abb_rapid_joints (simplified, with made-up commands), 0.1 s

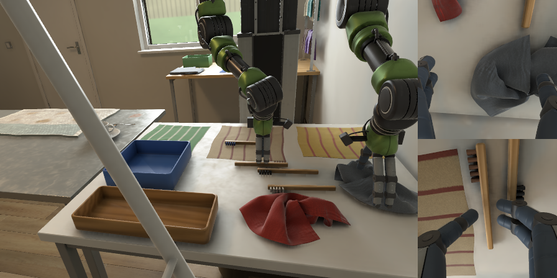R joints -32 7 65 20 -107 30, 345 -12 37, 0 0 -100, 100 4 0, 24, tips 0 -21 145, 12 20 147, -12 20 147. L joints 2 25 45 -2 -110 -2, 512 243 70, 0 0 -100, -100 0 0, 126, tips 0 75 145, 12 -74 147, -12 -74 147. Torso joints 810. Base. Camera 1095 -6 451, -88 -21 -42, -19 98 -7
T_ROB_R: MoveAbsJ [-32.3,6.7,65.1,19.6,-106.7,29.9], v10, fine, tool0;
T_ROB_R: g_MoveTo 23.5;
T_ROB_R: Set_thumb [0.0,-20.6,145.2];
T_ROB_R: Set_index [11.5,20.0,146.6];
T_ROB_R: Set_middle [-11.5,19.9,146.7];
T_ROB_L: MoveAbsJ [2.5,25.0,44.8,-1.7,-109.8,-2.5], v10, fine, tool0;
T_ROB_L: g_MoveTo 126.1;
T_ROB_L: Set_thumb [0.0,75.2,145.4];
T_ROB_L: Set_index [11.5,-74.1,146.5];
T_ROB_L: Set_middle [-11.5,-74.1,146.5];
Set_torso [810.0];
Set_base [0.0,0.0,0.0];

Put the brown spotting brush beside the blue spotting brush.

T_ROB_R: MoveAbsJ [-32.4,6.9,64.4,19.6,-106.1,29.8], v30, fine, tool0;
T_ROB_R: g_MoveTo 21.5;
T_ROB_R: Set_thumb [0.0,-19.6,145.2];
T_ROB_R: Set_index [11.5,18.0,146.6];
T_ROB_R: Set_middle [-11.5,17.9,146.7];
T_ROB_L: MoveAbsJ [2.5,25.1,44.6,-1.7,-109.7,-2.5], v10, fine, tool0;
Set_base [0.1,0.0,0.0];
